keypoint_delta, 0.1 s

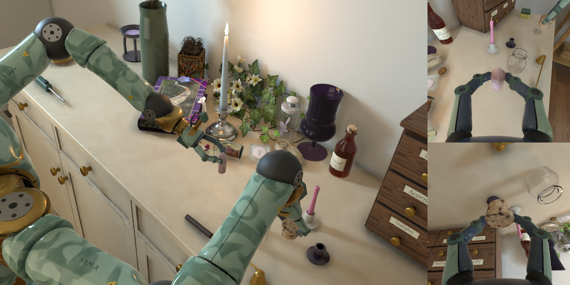R 166 549 485, 30 93 23, -60 0 80, 28, tips 0 -19 96, 0 20 96. L 43 552 674, 82 46 -35, -39 0 -92, 13, tips 0 11 96, 0 -12 96. Camera 1486, 3 61 80, 100 -5 0

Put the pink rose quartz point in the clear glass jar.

R500500500491500512509500489t500531481i500458467 L533502459504500512495500489t500490496i500513494
